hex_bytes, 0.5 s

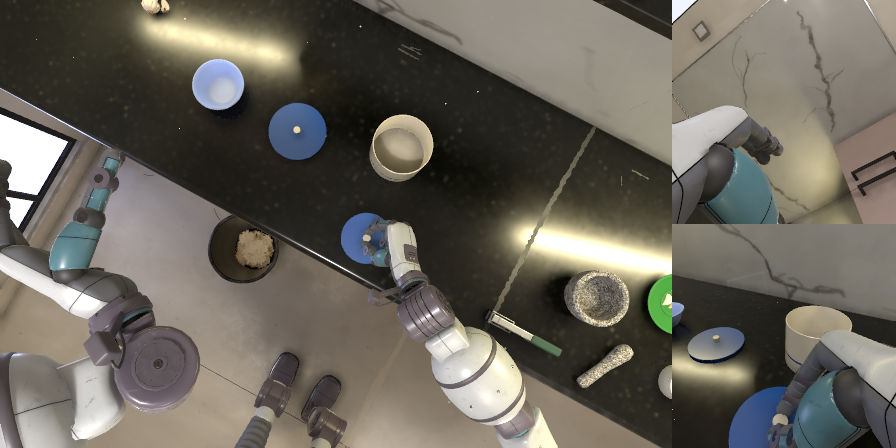R 73 1049 31, -48 87 13, 29 2 96, 3, tips 23 42 153, 24 74 155, 9 56 79. L -315 495 91, -4 6 100, 99 -10 5, 119, tips 21 13 152, 30 -130 154, 6 -130 154. Camera 1158, 0 100 6, 100 0 0

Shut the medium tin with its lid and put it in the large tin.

96E99347A7D5857838FFF8008008008008008008008008008008027FF7FF800800000800800800800800800800800800
